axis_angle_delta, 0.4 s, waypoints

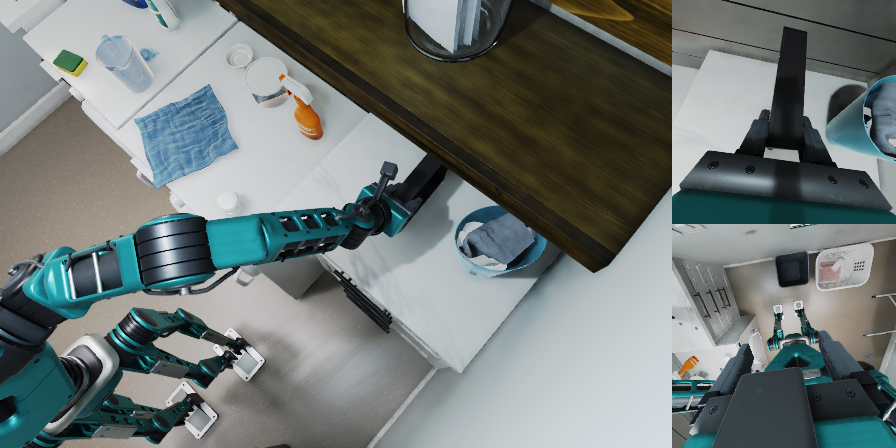R 347 12 579, 0 0 -100, 0 -100 0, 94. L 344 760 185, 2 70 -71, 100 -3 0, 40. Camera 536 469 1030, -30 18 -94, 76 64 -12

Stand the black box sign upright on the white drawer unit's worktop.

right position: 0.0 0.0 0.0
left position: 0.2 4.6 -2.0; rotation: 0.79 -0.61 0.01 0.5; gripper: 0.1
